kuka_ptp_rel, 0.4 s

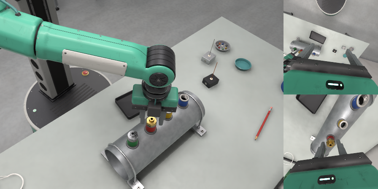R joints 93 25 -106 62 -81 79 -90, 754 -206 176, 0 -1 -100, 81 58 0, 40. L joints 118 30 -89 104 -63 98 -103, 495 82 455, 0 0 -100, 0 100 0, 110. Torso joints 700. Camera 970 -554 789, -37 51 -78, 77 63 4

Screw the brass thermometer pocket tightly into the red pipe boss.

R: PTP_REL {A1 0.04, A2 0.05, A3 0.02, A4 0.12, A5 0.02, A6 0.04, A7 -0.25}
R: GRIP(16.2)
